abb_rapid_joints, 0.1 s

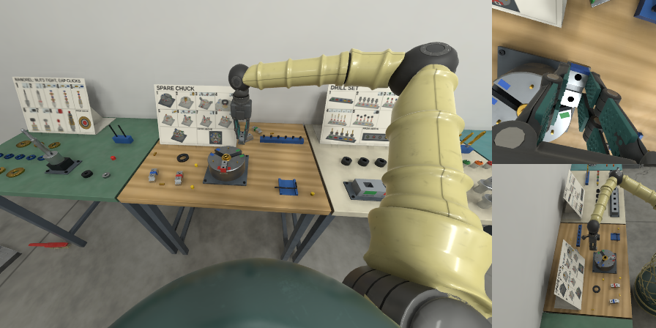R joints 118 41 65 104 -71 -80 77, 737 -166 999, 0 -1 -100, -35 -94 1, 22. Torso joints 574. Base. Head -15 45. Camera 129 -22 1425, 68 -18 -71, -26 -97 0
MoveAbsJ [118.0,41.1,64.9,103.5,-71.3,-80.2,76.8], vmax, fine, tool0;
g_MoveTo 21.8;
Set_torso [574.4];
Set_base [0.0,0.0,0.0];
Set_head [-15.0,45.0];

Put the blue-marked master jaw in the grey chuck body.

MoveAbsJ [116.3,36.9,68.0,101.8,-71.0,-80.8,63.0], vmax, fine, tool0;
g_MoveTo 10.2;
Set_base [0.1,0.0,0.0];
Set_head [-14.9,44.9];
